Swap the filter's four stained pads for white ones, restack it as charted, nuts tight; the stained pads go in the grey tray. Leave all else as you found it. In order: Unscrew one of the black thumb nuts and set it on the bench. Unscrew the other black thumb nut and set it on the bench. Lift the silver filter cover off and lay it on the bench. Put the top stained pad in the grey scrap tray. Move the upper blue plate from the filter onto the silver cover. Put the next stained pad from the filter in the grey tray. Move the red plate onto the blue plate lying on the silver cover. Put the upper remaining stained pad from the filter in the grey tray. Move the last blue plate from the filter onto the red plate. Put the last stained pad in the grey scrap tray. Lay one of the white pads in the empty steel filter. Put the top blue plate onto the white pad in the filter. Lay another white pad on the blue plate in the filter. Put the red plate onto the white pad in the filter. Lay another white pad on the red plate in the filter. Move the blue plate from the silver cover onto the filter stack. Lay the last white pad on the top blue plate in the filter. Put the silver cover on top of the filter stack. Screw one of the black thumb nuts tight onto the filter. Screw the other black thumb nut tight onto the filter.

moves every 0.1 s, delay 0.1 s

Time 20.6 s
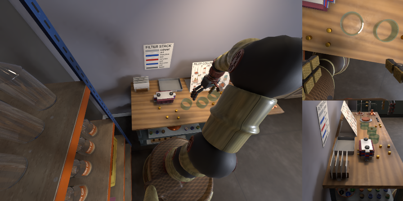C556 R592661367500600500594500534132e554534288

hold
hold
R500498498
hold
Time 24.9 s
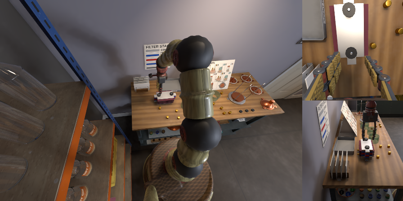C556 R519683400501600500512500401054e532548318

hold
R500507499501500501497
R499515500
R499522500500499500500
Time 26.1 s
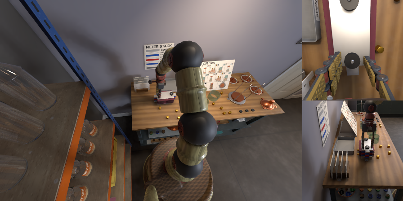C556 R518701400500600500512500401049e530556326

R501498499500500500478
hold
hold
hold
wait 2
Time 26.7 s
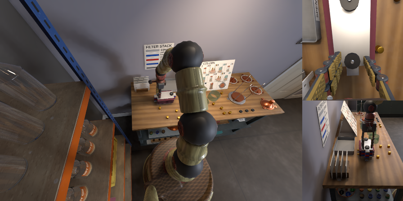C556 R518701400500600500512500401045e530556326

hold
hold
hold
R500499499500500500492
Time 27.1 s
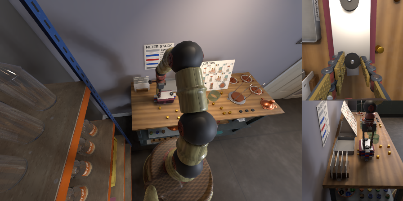C556 R518701400500600500512500401033e530556326

hold
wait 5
R500498499500477500500
R500498499500455500500
R500498499500446501500
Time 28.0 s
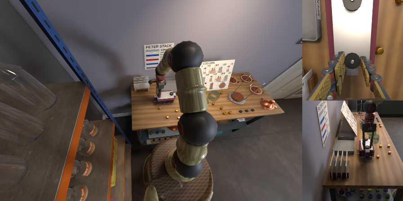C556 R518701400500600500535500406033e530556326

R500498499500445501500
R500498499500445501500
R500498499500446501500
R500498499500446501500
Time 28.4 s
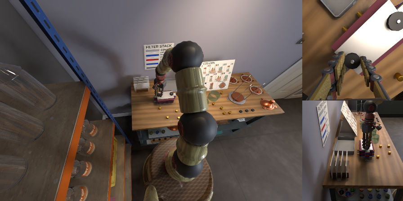C556 R518701400500600500592500462033e530557326

R499498499500445501500
R499498499500445501500
R499498498500446501500
R499498498500446501500
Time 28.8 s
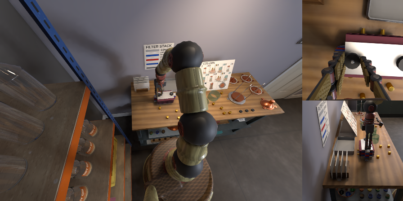C556 R518701400501600500591499541033e530556326

R499498498500445501500
R499498498499445501500
R500498498499445501500
R500498498499445501500
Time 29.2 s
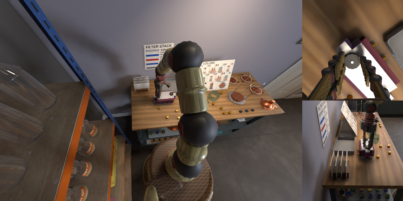C556 R518701400500600501532499595033e530556326

R500498498499446500500
R500498498499446500500
R500498498499445500500
R500498498499445500500
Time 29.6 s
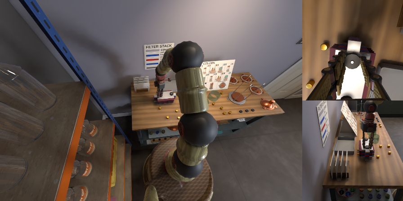C556 R518701400500600501452499588033e530556326

R500498498499446500500
R500498498499446500500
R500498498499449500510
R501498498500468500500
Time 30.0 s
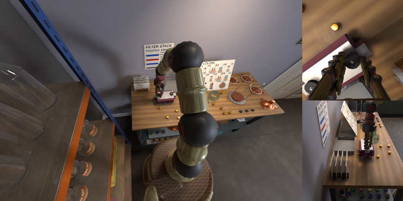C556 R518701400500600500403500525033e530556326

R501499498500489500500
hold
hold
hold
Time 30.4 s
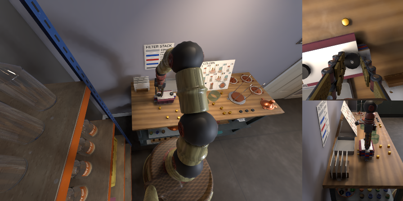C556 R518701400500600500400500507037e530556326

R500498500500500500500
hold
R500498499
hold
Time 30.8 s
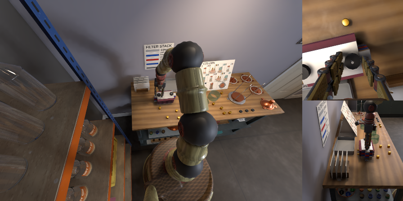C556 R518701400500600500400500507043e530557326

hold
R501498499500523500500
R501499499500546500500
R500499499500555500500
R500498499500556499500
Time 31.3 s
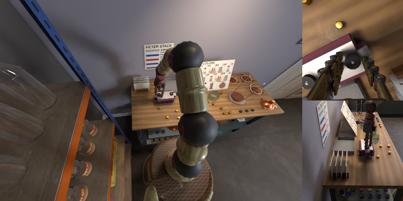C556 R518701400500600500413500548043e530557326

R500498499500555499500
R500498499500555500500
R501499499500555500500
R501499499500555500500
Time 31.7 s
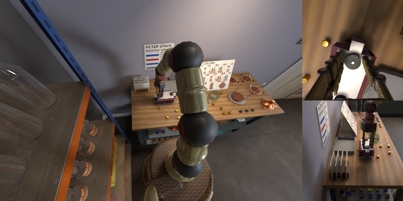C556 R518701400500600500477500597043e530557326

R500499499500556500500
R500498499500556500500
R500498499500555499500
R501498499500555499500
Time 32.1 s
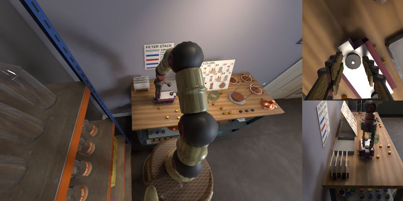C556 R518701400500600500557500582043e530557326

R501498499500555500500
R501498499500555500500
R500499499500555500500
R500499499500556500500
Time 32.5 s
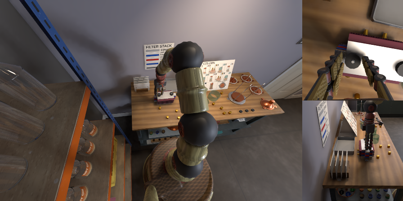C556 R518701400500600500599500513043e530557326

R500498499500556500500
R501498499500555500500
R501498499500555499500
R500499499500555499500
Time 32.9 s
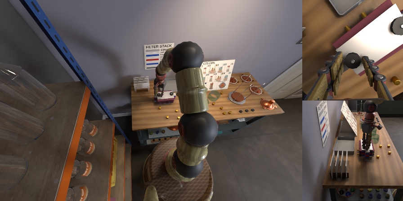C556 R519701400500600500576500435043e530557326

R500499499501555500500
R500498499501555500500
R500498499500555500500
R500498499500555500500
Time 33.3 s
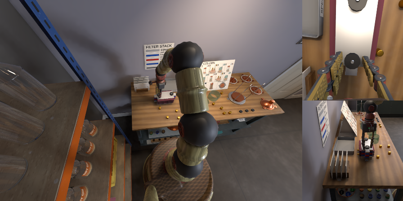C556 R518701400500600500503500400043e530557326

R501499499500556500500
R501498499500556500500
R500498499500555500500
R500498499500551500500
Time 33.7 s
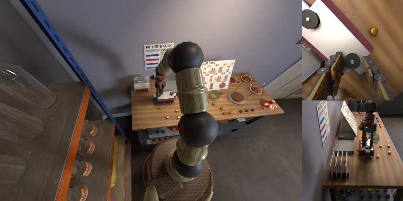C556 R518701400500600500428500431043e530557326

R500499499500532499500
R501499499500512499500
hold
R500498499501499500484
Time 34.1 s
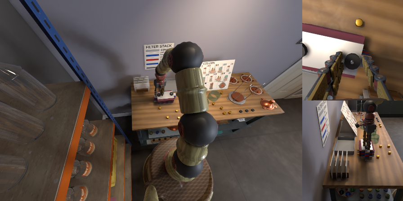C556 R518701400500600500407500464043e530557326

hold
hold
hold
hold
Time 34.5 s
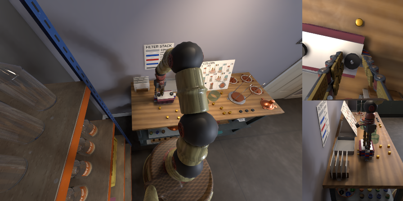C556 R518701400500600500407501463037e530557326

hold
hold
R500498499500500501493
R500498499500496501500
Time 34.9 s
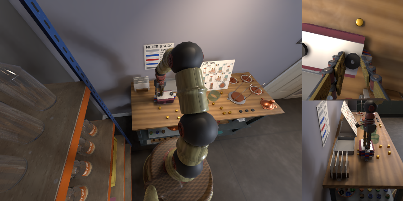C556 R518701400500600501407501463033e530557326

R500498499500477500504
R500498499499456500500
R500498499499447500500
R500498499500445501500
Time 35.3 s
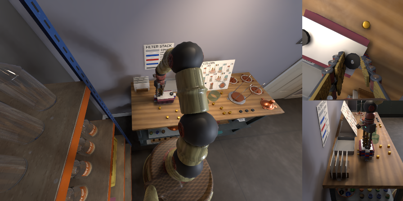C556 R518701400501600500432501427033e530557326

R500498499500445501500
R500498499500445501500
R500498498500444500500
R500498498500444500500
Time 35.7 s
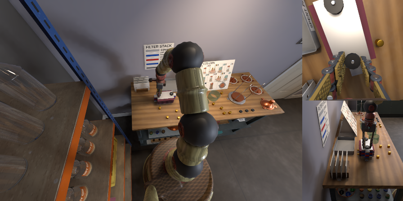C556 R518701400500600500508501400033e530557326

R500498498500445500500
R500498498499445500500
R500498498499445500500
R500498498499445500500
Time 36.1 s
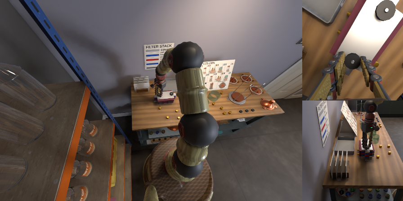C556 R518701400500600500579500439033e530557325

R500498498500444500500
R500498498500444500500
R500498498499445500500
R500498498499445500500
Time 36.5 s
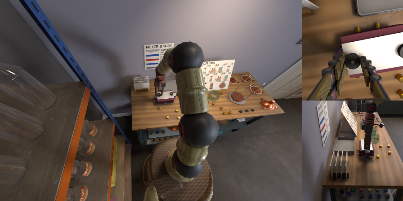C556 R518701400500600501598500518033e530557325

R500498498500444500500
R500498498500444501500
R500499498499445500500
R500498498499445500500
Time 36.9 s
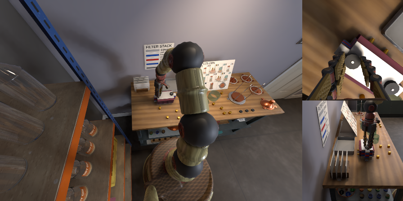C556 R518701400500600501553500585033e530557325

R500498498499445500500
R500498498499445500500
R500498498499444500500
R500498498499444500500
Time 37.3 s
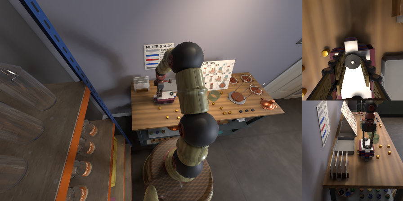C556 R518701400500600501473499596033e530557325

R500498499500445500500
R500498499500445500500
R500498499500445500500
R500498499500448500510
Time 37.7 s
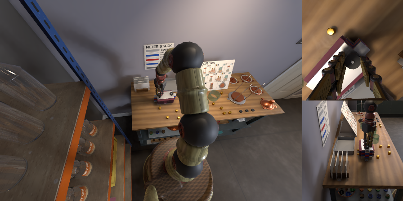C556 R518701400500600500411500545033e530557325

R500498499500467500500
hold
hold
hold
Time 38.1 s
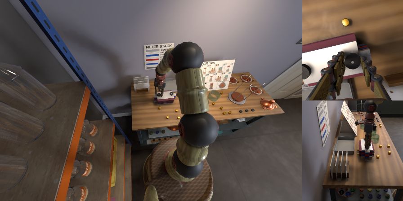C556 R518701400500600500400500507042e530557325

hold
hold
hold
R501499499500523500500
R500499499500546500500
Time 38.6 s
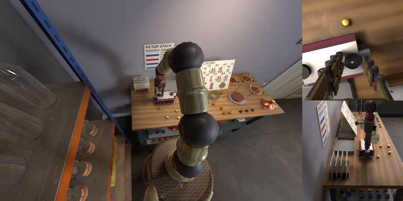C556 R518701400500600500402500520043e530557326

R500499499500555500500
R500498499500555500500
R501498499500555500500
R501498499500555500500
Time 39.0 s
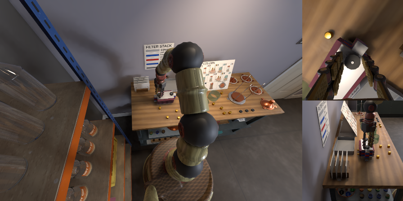C556 R518701400500600500449500586043e530557326

R501498499500555500500
R500498499500555499500
R500499499500555499500
R500499499500555500500
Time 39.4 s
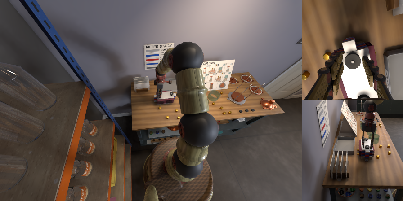C556 R518701400500600500529500596043e530557326

R501499499500556500500
R501498499500556500500
R500498499500555500500
R500498499500555500500
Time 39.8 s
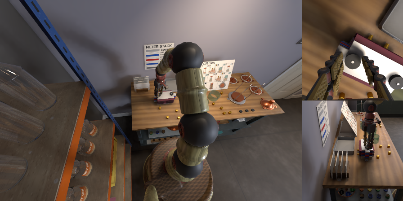C556 R518701400500600500590500543043e530557326

R500498499500555500500
R501499499500555500500
R501499499500555499500
R500498498500555499500
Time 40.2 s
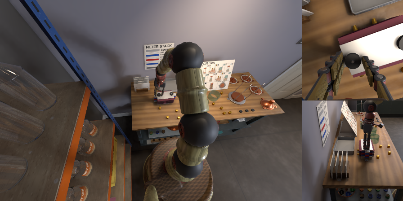C556 R519701400500600500593500462043e530557326

R500498499500555500500
R500498499501555500500
R501499499501556500500
R500498499500556500500
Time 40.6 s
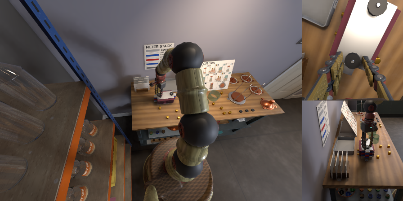C556 R518701400500600500534500406043e530557325

R500498499500555500500
R500498499500555500500
R501499498500555500500
R501499499500555500500
